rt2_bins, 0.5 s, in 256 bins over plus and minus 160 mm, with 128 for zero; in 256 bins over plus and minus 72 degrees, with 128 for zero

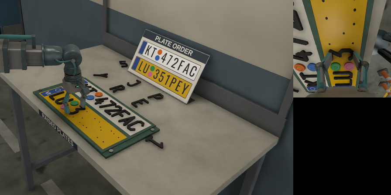R 531 -226 20, 1 0 -100, -100 1 -1, 63. Camera -6 -1157 710, 61 60 -51, 73 -68 7

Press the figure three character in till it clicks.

0 155 144 154 128 128 128 35
